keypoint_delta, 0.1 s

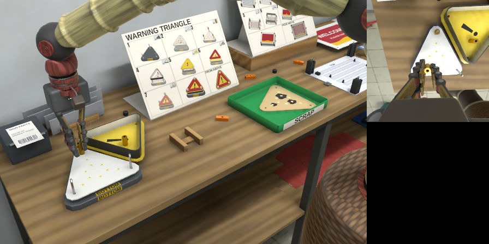R -274 576 767, 0 100 0, 81 0 59, 13. Base. Camera 709, -1 55 83, 100 1 0

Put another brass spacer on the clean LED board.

R489501456510500507489500492 B500500500
